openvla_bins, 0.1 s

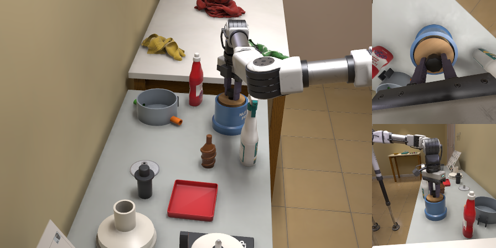R 152 -99 1746, -1 84 54, 64 42 -65, 31. Base. Camera 989, 1 -84 -54

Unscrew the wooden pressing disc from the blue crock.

128 128 127 128 93 105 0 128 128 128
